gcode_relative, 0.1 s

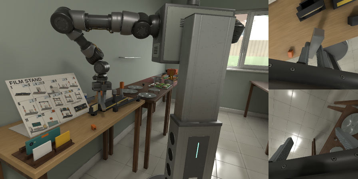R 544 -250 369, 0 0 -100, 0 100 0, 110. L 157 470 123, 3 1 -100, 37 -93 0, 19. Camera -754 397 417, 96 -14 -23, -13 -99 4

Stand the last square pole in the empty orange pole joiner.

T2 G91 G1 X23.2 Y-6.6 Z7.2 A0.8 B-3.3 C-2.9 S0.2
